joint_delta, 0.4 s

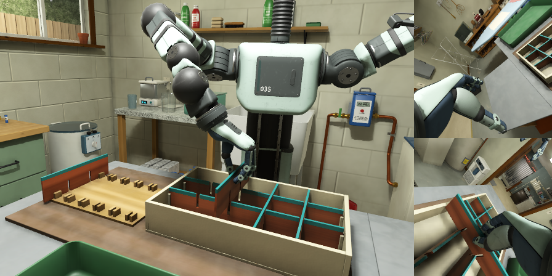R joints 116 28 43 84 15 -39 -99, 540 -100 115, 1 1 -100, 6 100 1, 1, tips 13 32 105, 17 46 106, 3 45 105, -10 40 103. L joints 156 56 55 115 73 -10 -34, 468 282 312, 0 0 -100, -100 0 0, 81, tips 13 10 103, 18 -89 104, 3 -89 105, -11 -90 102. Torso joints 741. Base. Camera 1095 -84 334, -96 -14 -25, -15 99 3

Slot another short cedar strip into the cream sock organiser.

R481496495495489511494499t500506499i500497499m500500500r500498499
